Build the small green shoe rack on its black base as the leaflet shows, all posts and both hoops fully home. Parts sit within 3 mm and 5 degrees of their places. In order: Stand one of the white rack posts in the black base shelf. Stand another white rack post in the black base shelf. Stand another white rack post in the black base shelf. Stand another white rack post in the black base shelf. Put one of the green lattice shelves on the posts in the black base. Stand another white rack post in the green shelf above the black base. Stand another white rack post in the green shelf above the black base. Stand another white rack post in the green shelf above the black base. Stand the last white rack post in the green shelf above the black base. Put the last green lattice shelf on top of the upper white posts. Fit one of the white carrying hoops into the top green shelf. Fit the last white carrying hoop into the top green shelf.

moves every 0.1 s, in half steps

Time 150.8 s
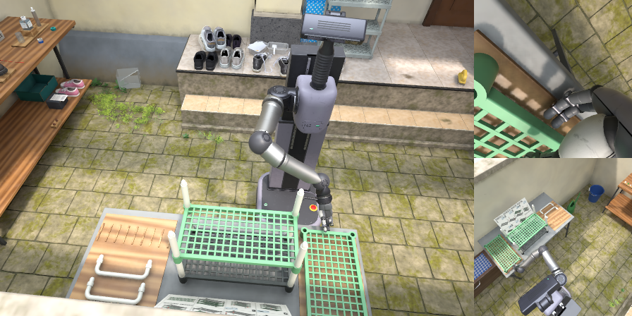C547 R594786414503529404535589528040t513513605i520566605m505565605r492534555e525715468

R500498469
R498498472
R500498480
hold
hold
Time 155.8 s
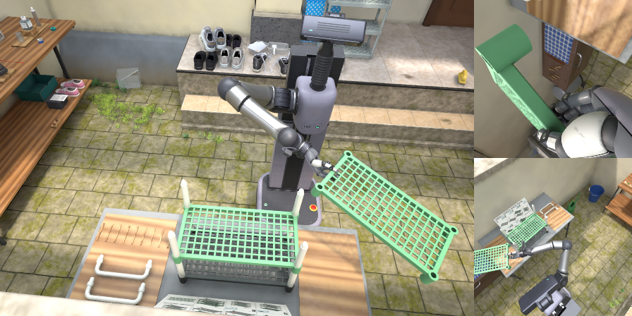C547 R582697422573459445532591474007t514540602i520559604m505560604r491536547e495680504

R398428550496464493500
R392440551496466491500
R389450554498466488500
R387460554498468488500
R385470554497468486500
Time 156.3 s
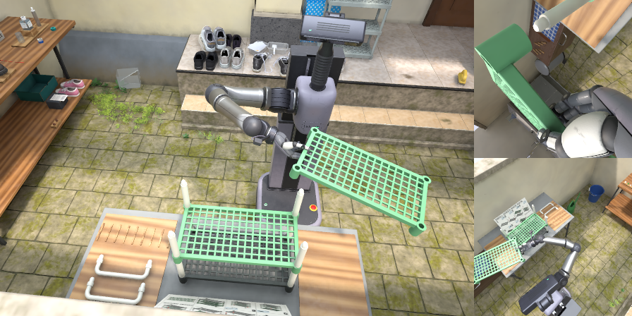C547 R558686434583455466541589483007t514540602i520559604m505560604r491536547e481698519

R385478554497466484500
R392488551496466482500
R403494545496466482500
R423500534496466480500t502520489
R442500524496468478500
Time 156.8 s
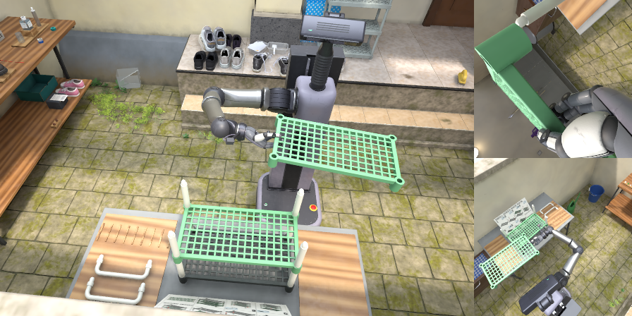C547 R537684445584448486552585493008t514540602i520559604m505561604r491536547e478707526

R468500511496478482500
R486500503
hold
R502498500501500496500
hold
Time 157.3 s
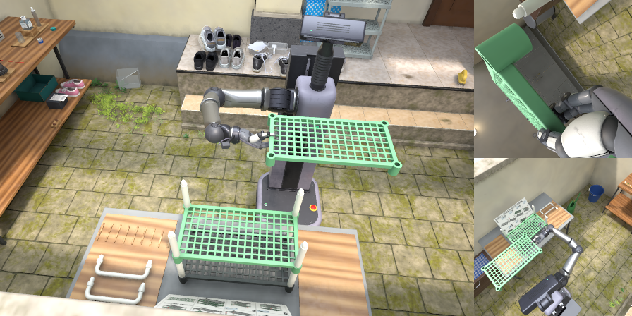C547 R533684447581442495558582498007t514540602i520559604m505561604r491536547e479706524

R502496500501500494500
hold
hold
R504498501
B504497500
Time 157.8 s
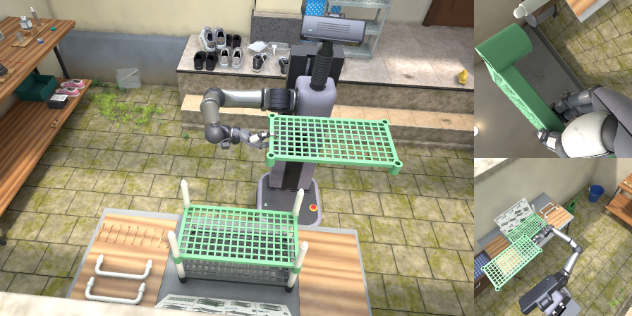C547 R533684447581441495559581498007t514540602i520559604m505561604r491536547e479706524

B510490500
B517481500
B524473500
B530466500
B535460500
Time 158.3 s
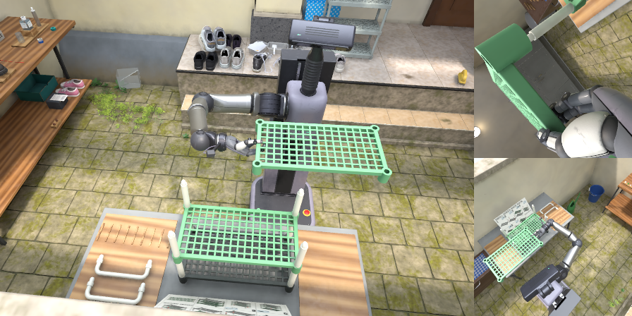C547 R519684436581441495559581498007t514540602i520559604m505561604r491536547e467706515

B539455500
B543452500
B545450500
B546448500
B545449500
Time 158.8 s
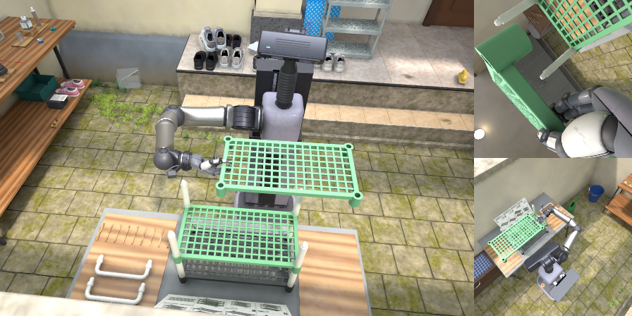C547 R491684414581441495559581498007t514540602i520559604m505561604r491536547e440706494

B544451500
B541454500
B538457500
B533463500
B527469500
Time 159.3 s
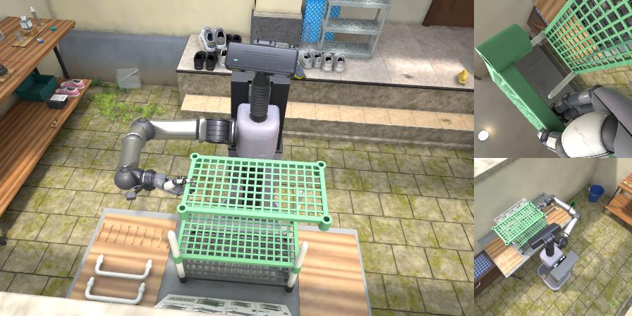C547 R467684395581441494559581498007t514540602i520559604m505561604r491536547e415706474

B521477500
B514484500
B507492500
Rt502521488m500491499
hold
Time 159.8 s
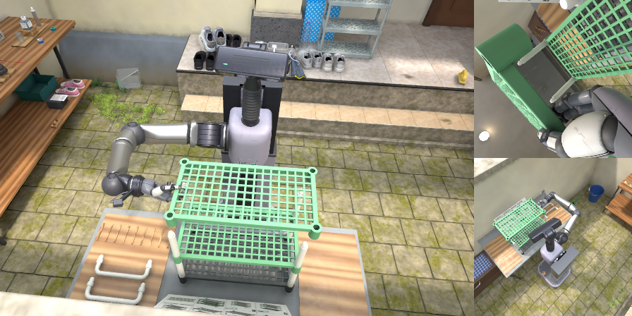C547 R461684391581441495559581498007t514540602i520559604m505561604r491536547e407706468

hold
hold
R489518498499498494500
R482534500497496495500
R477544499495496495500
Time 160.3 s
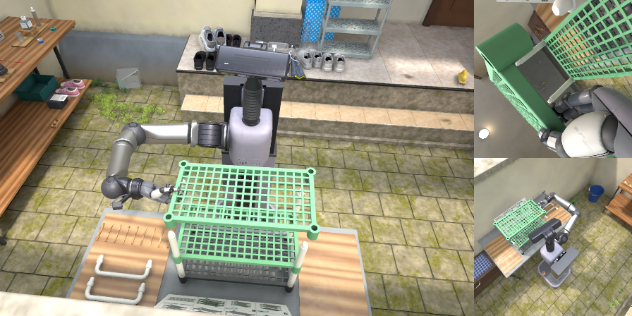C547 R459688391580440496560580498007t514541602i520560604m506561605r491536547e407707468

R482542500495496495500
R490540500
R498536500
R502524502
hold
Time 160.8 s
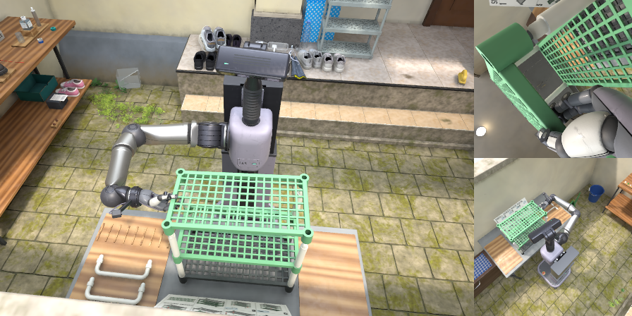C547 R457696390580440498560580497007t514541602i520560604m505561605r491536547e407709468

hold
hold
hold
hold
R504504501500500498500
R505510503
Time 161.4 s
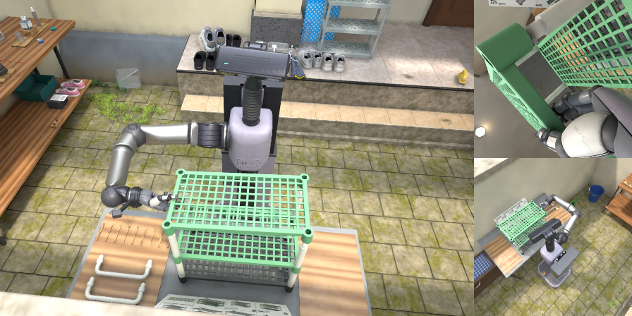C547 R457697390580440498560580497007t514541602i520560604m505561605r491536547e407709468

R505516503
R504516501
R504516501500498498500
R504516501
R502510502
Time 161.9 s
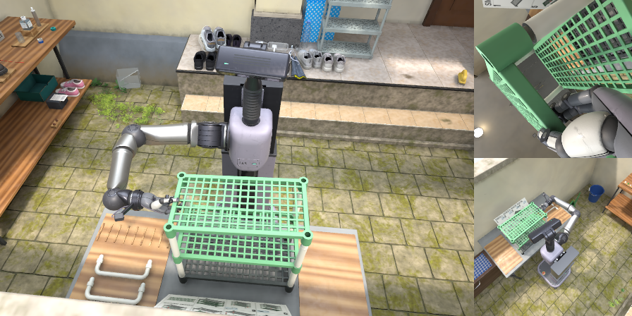C547 R457701391580440499560580498007t514541602i520560604m505561605r491536547e407709468

R502504502500500498500
R502500502
R502500502500500500500
hold
R504498501500500500500
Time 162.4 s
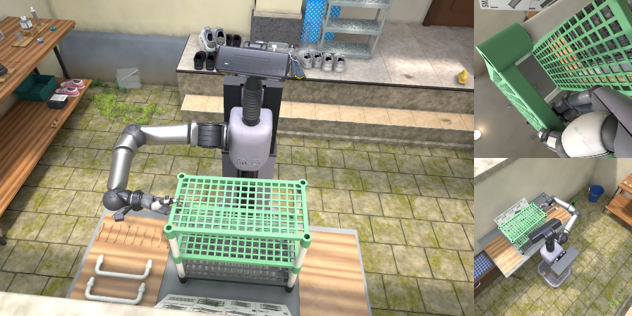C547 R457702391581442499558581498007t514541602i520560604m506561605r491536547e407710468

R504500501500500500500
R504500501500500502500
R504502501500500502500
R504500501500500502500
hold
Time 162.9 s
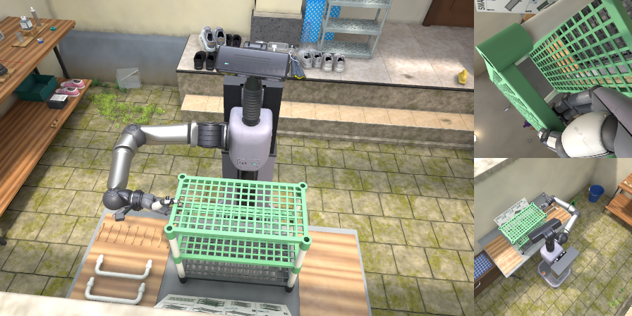C547 R458702391583445499555583498007t514541602i520560604m506561605r491536547e407709468

hold
Rt503520488i498491499
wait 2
R502502502500500500500t502511495i500496499m500495499
Rt500501500i501500500m501500500
R502504502t500499500i501502500m500502500
R502506500t500498500i500503500m500504500
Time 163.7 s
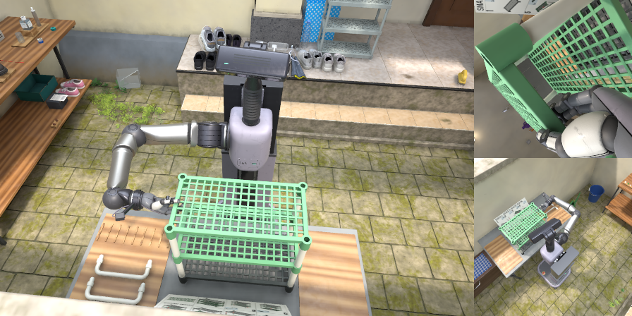C547 R458702391584445499555584498009t514539603i520560605m506561605r491536547e407709468

R502506500t500497499i500504500m500505500
Rt499488500i500507500m500506500r500499502
R502504500t499480500i500504500m500503500r500499504
R500504500t499479501i500501500m499499500r500499504
R494506501t499488501i500496500m500496500r500499505
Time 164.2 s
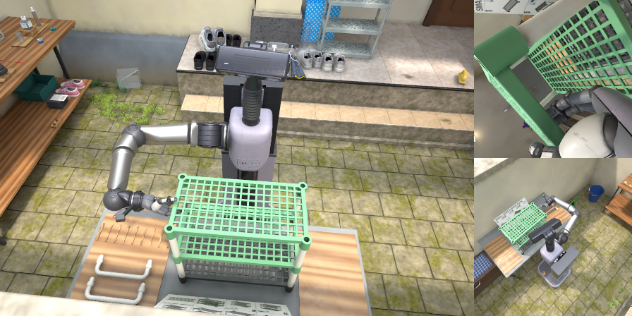C547 R458704391583445499555583498034t513520604i520566605m506567605r492535550e407710468

R486510501t500496501i500495500m500495500r500499504
R478512502r500499504
R472512502500500502500t500501500
R461510500499500504500t500501500
R455506499495498507500
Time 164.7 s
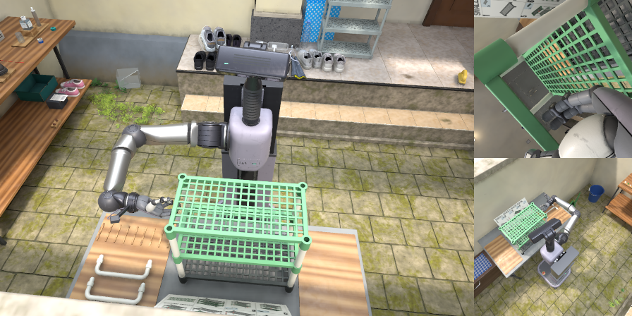C547 R452706391584445499555584498033t513516604i520562605m506562605r492534555e407710469

R463504497489494517500
R475502497481490528500
R486502493477488535500
R488504492475488538500
R487508488475488538500
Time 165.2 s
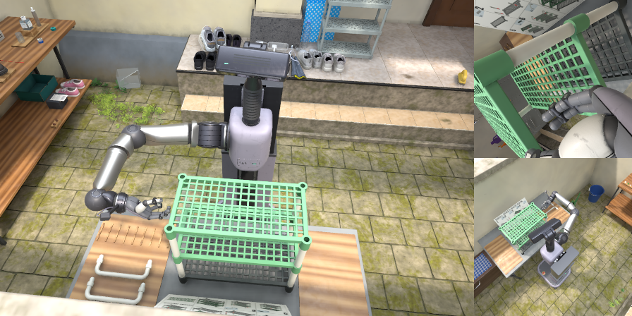C547 R446708390593464511537592489033t513517604i520562605m506562605r492534555e408706464

R487512488477488537500
R487516484477488537500
R484520483477488537500
R484524481475486538500
R481528479475486538500
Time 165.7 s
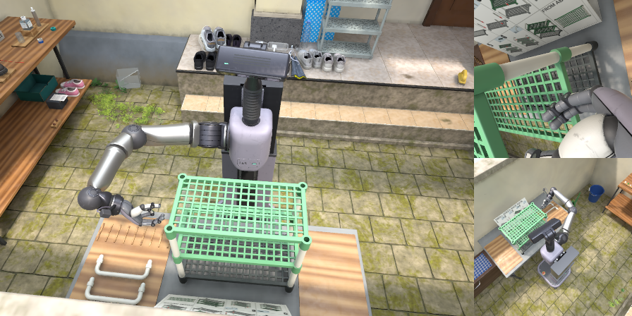C547 R442713387597494524512596474033t513517604i520562605m506562605r492534555e411700458

R479530478477486537500
R479532476477486537500
R478536474477486537500
R476540472477484537500
R472542473477484537500
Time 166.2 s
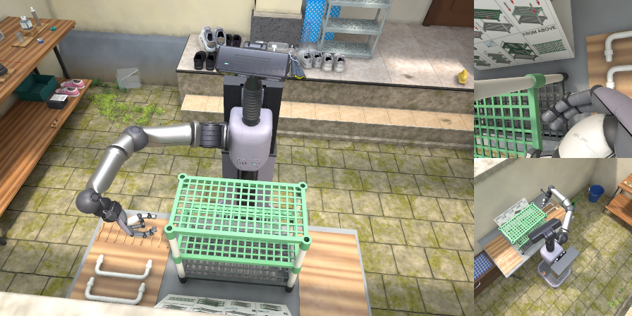C547 R437722382591527533489590457033t513517604i520562605m506562605r492534555e414697452

R472544471477484537500e509500482
R469546470477484537500
R469550468477484537500
R466552466477484537500
R464554465477484537500
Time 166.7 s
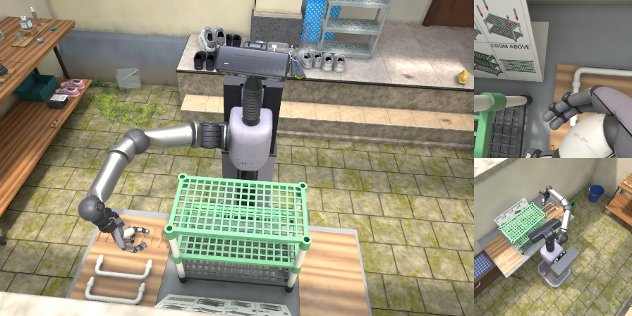C547 R429734375574556536472575440033t513517604i520562605m506562605r492534555e416696448

R464554465477482537500
R462556465477482537500
R460558465479482537500
R458558464479482537500
R458558464479480537500
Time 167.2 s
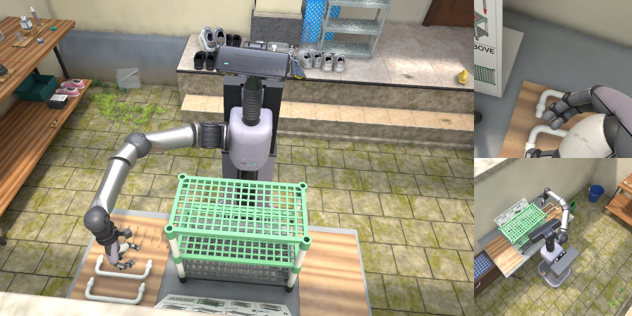C547 R419748366550580533463555425033t513517604i520562605m506562605r492534555e417697444

R458558464479480537500
R458558464479480537500
R456556466479480537500
R457556468481480539500
R459552468481480539500e502522489
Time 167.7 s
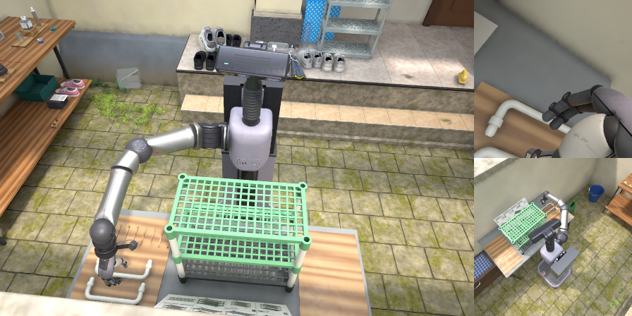C547 R408762358520594526464532412033t513517604i520562605m506562605r492534555e419700441

R461550469481478539500
R461548471481478537500
R464544475483478536500
R467540478483478536500
R472534481485476538500
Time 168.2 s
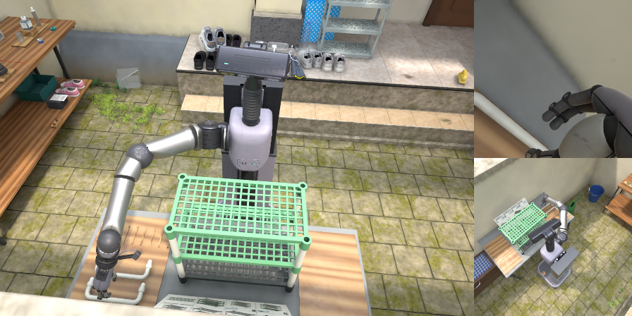C547 R398773351489598514474510404033t513517604i520562605m506562605r492534555e419705438

R477528486485476538500
R486520491485478538500
R493514493487478535500
R500506498491484524500
hold
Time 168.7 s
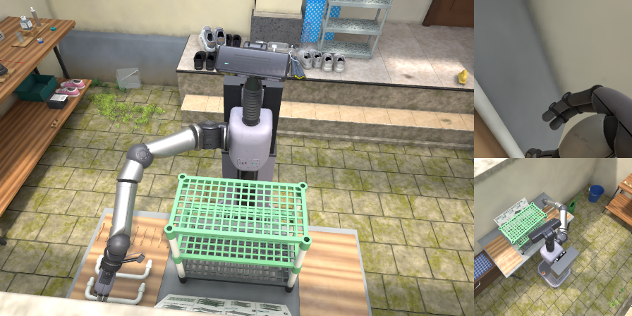C547 R393778348462593500490496401033t513517604i520562605m506562605r492534555e420704438

R500498502
hold
hold
R502520502t500503500i500497500m500497500
R502540502t500506499i500498500
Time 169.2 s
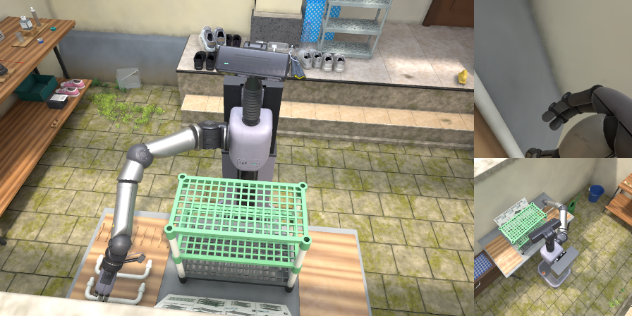C547 R393779348461592499491495401030t513518604i520560605m506561605r492534555e420704438

R504552501t500503500e506528489
R502548502t500506499i500498500m500497499
R502540502t501513497i499493499m499493498r500500498
R502534502t500502500i500499500m500499500r500501500
R502528502t499495501m500502501r500500501
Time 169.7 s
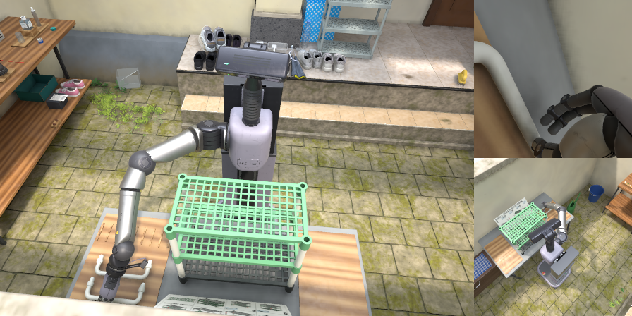C547 R393790348461592499490495401017t513527603i519556605m505556604r492534554e421710435

R502524502
R502514502
hold
R502500500
hold
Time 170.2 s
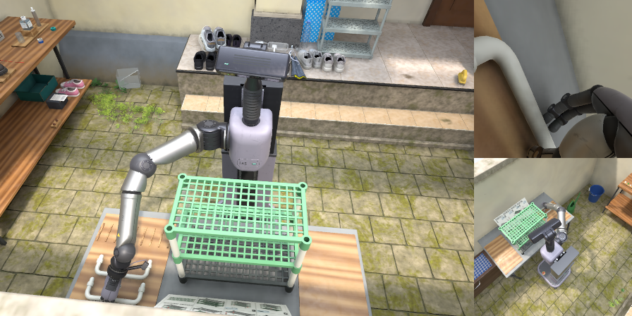C547 R393792348461592499490495401026t512520604i520558605m505559605r492534556e422712434

hold
Rt501505500i500497500m500496500
R500498502m500495500
Rt501505500i500496500m500495500
Rt500505500i500496500m500495500
Rt500504500i500496500m500495500
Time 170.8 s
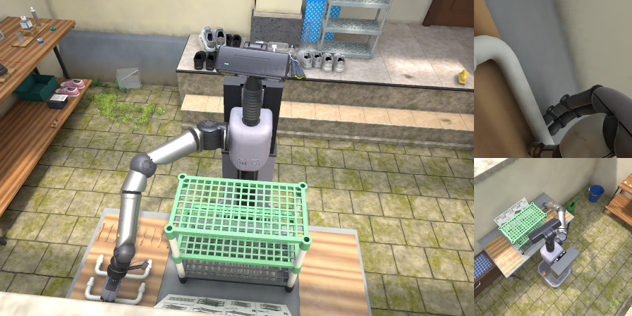C547 R393792348461592499490495401017t512524604i520554605m505553605r492534556e422712434

Rt500504500i500496500m500495500
Rt500501500i500501500m500499500
Rt501505499i500499500m500498499r500500499
Rt501509497i499497499m500496498r500500497
Rt501512496i499495498m499495497
hold
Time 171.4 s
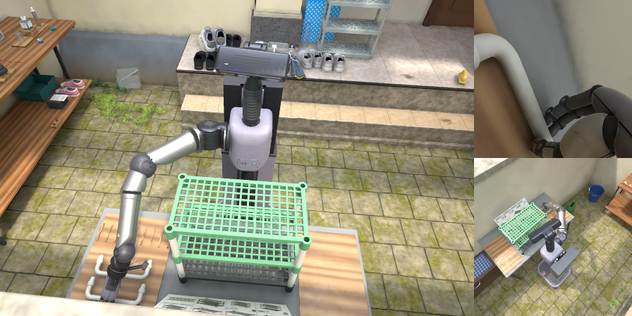C547 R393792348461592499491495401012t513528604i520553605m505552605r492534553e422712434

Ri499494498m499493497r500500498
Rr500500498
Rr500500498
Rr500500498
hold
Rr500500498
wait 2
Rr500501499
hold
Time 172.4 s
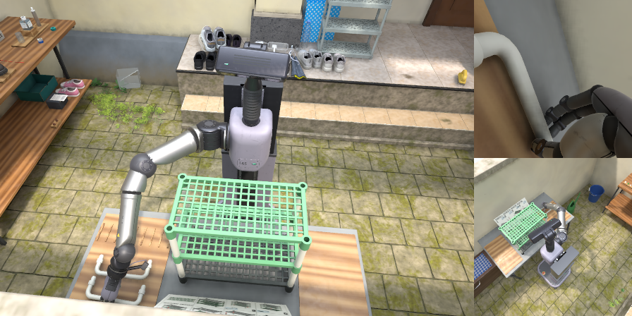C547 R393792348461592499491495401012t513528604i519553605m505551605r492534549e422712434

hold
R503474504
R503452504498498498500t499510498r500501499
R503426505489490494500
R506412509479482486500
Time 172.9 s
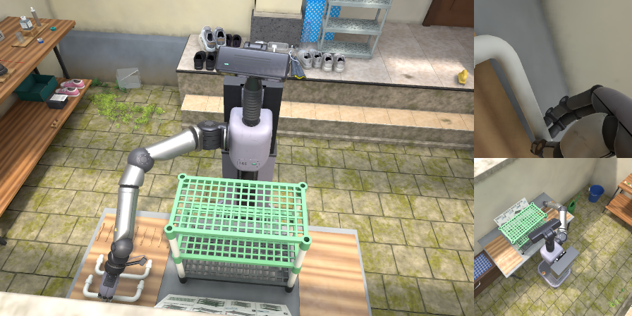C547 R393784349463593495494492401012t512527605i519551605m505551605r492535547e420708437

R510400510474474481500
R517394513471472479500e458478584
R524392516471470479500e459496590
R530390518471470479500t500511496i500496499r500501499
R533388522471472479500
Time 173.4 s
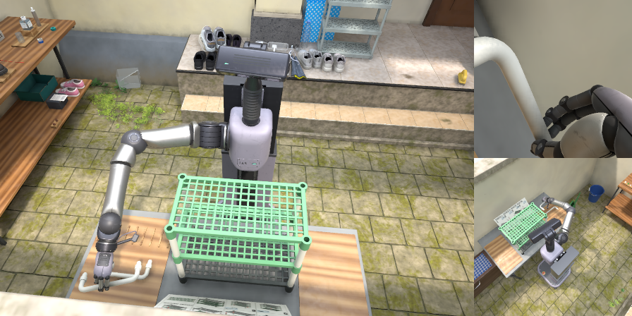C547 R397764350480593471510472404011t512527605i519551605m505551605r492536547e410704455

R537384523471472479500
R542384524469470478500
R546384527469470478500
R549386529471470477500
R552388532471470479500
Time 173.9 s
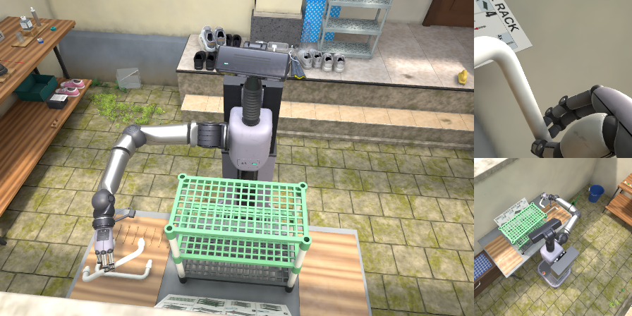C547 R408736355506584446524447419011t512527604i520551605m505551605r492536546e406711470

R556390533471470477500
R558392535471472477500
R558396535473472477500
R559398537471472477500
R559404539471470477500
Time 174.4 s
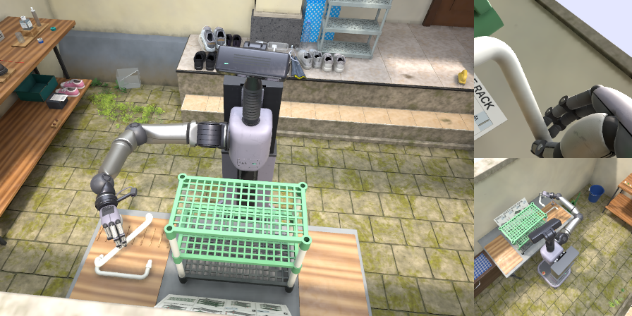C547 R420714362529570434529428437011t512527604i520551605m505551605r492536546e406715476

R561408540471472477500
R562412542473472477500
R562418542473472477500
R560424545472472475500
R560432545470472475500
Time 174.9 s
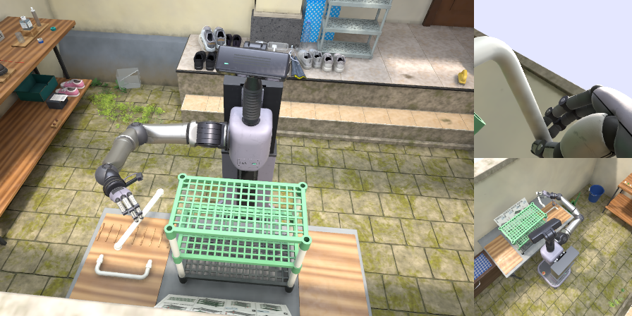C547 R434695371554547431526412460011t512527604i520551605m505551605r492536546e406717479

R561438547472472475500
R559446547472472475500
R557454547472472475500
R555462548472472473500
R552472546474472473500
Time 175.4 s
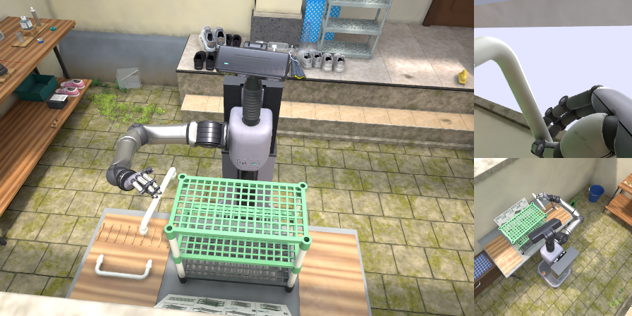C547 R448681383577517438512402487011t512527604i520551605m505551605r492536546e406720480

R549480547475474470500
R539492541479474468500
R530500535483478467500
R519502521489484476500
hold
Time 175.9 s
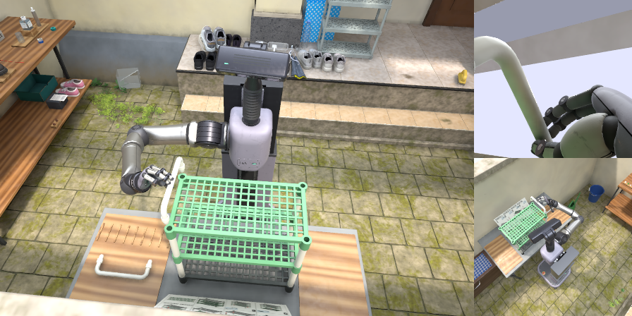C547 R455679391587492451491400501011t512527604i520551605m505551605r492536546e406722481

hold
hold
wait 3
R504500499t501512496m500495498
R504502497
hold
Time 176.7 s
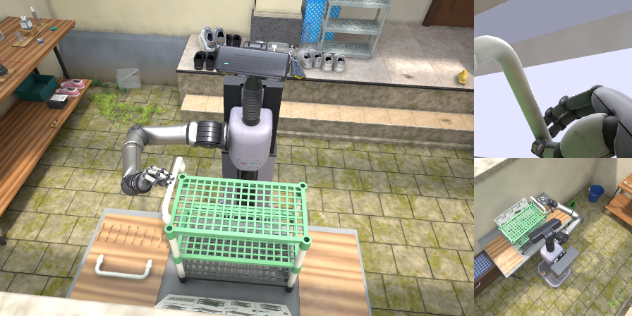C547 R456680391587491451491400501011t512528604i520551605m505551605r492536546e406721480

hold
hold
R500514500
R500526500502498500500
R500532498
R502528500
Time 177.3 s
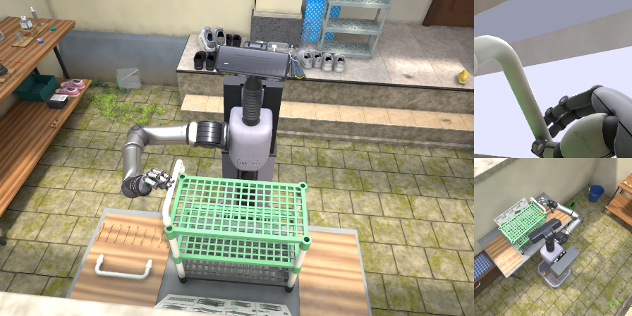C547 R455683391587491452490400500011t512528604i520551605m505551605r492536546e406722480

R502522500500498502500
R502520500
R502518500
R502520500
R502522500
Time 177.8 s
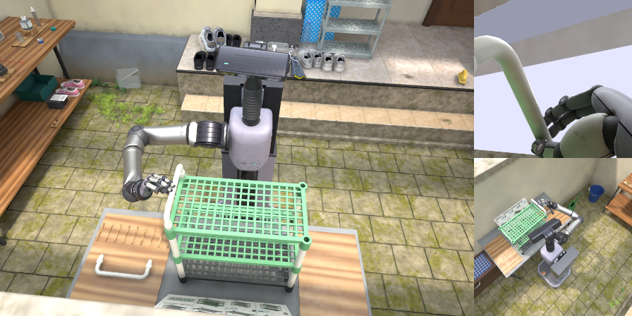C547 R455688390588492453491400500011t512528604i520551605m505551605r492536546e406722481

R502524500
R502516500
hold
R502502500500500500500
R502502500t501510497m500493498
hold
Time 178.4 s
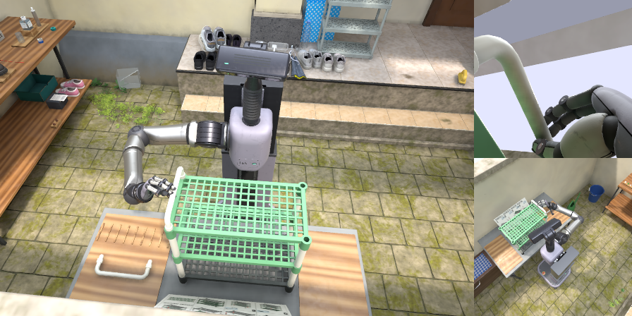C547 R455691391588491453490400500011t512529604i520553605m505552606r492536546e406723481

Rt501507498i499496499m500494498
R502502500500502500500t500502499i500498499m500498499
Rt500499500i500501500m500501500
R504502499500504500500t500498500i500502500m500502500
R504500499500504502500t500496500i500503500m500503499
R504500499500504502500t500495500i500503500m500503499
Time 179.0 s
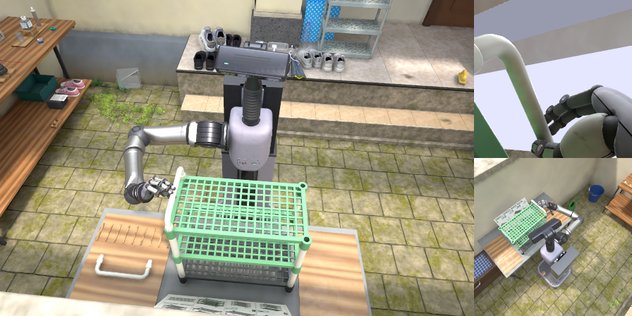C547 R455692390587491451490400501015t512527604i520555605m505555606r492536546e406723481

R500498502500504500500t500491500i500508499m500508499r500499504
R484498511i500506500m500507500r500497505e502512520
R466500521502502500500t501494500i500504500m500504500r500498506
R452506524511504504500r500499505
R449514521522508510500r500500504
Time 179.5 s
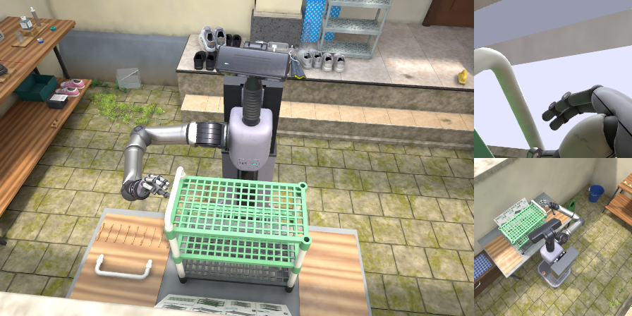C547 R450692393586493449491400499032t512518604i520562605m505562605r492534553e407727486

R453534508533512512500
R456554495540514514500
R457576480542516514500
R455590470542516514500
R454602465542514514500
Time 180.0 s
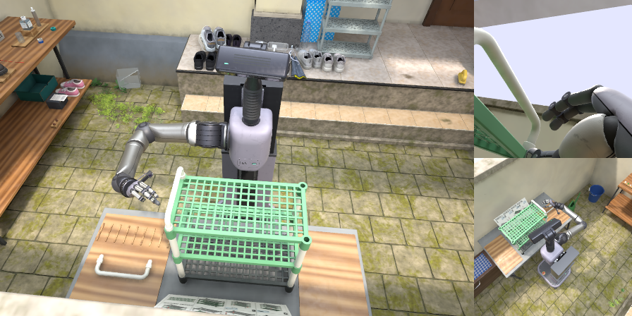C547 R439706391579517441499404471033t513517604i520562605m505562605r492534555e409730494

R453608461542514514500
R451612459542514514500
R447614460542514514500
R445614460542514514500
R443612463542514514500
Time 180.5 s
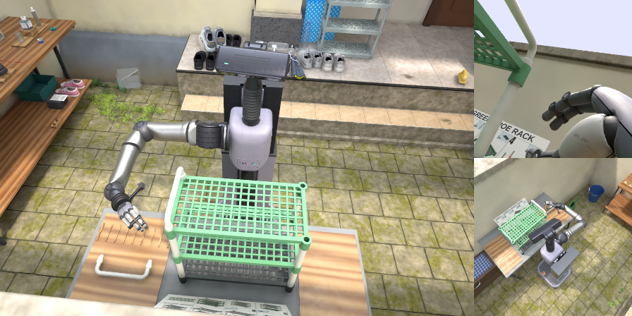C547 R427731383570543443504418443033t513517604i520562605m505562605r492534555e408725491

R441610463542514514500
R439608464542516514500
R440604465542516514500
R440600467542516514500
R441590471542514516500
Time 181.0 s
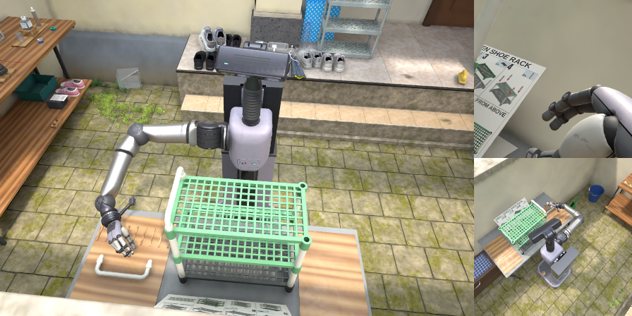C547 R413756375559566454503441419033t513517604i520562605m505562605r492534555e406720480

R443582473544514515500
R448572478544516513500
R455562479542516514500
R462552483542516514500
R469542486544514513500
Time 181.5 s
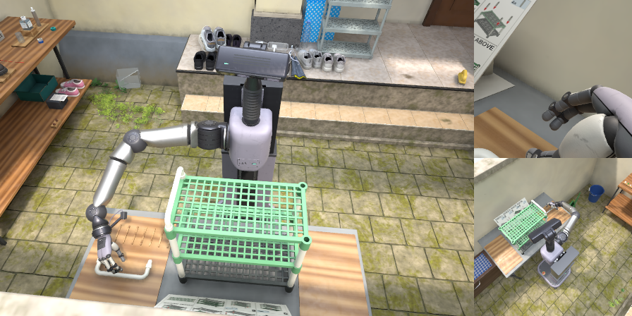C547 R402772371549582470498467406033t513517604i520562605m505562605r492534555e407716467

R477528488544516513500
R486516491540514514500
R493506495527510511500
hold
hold
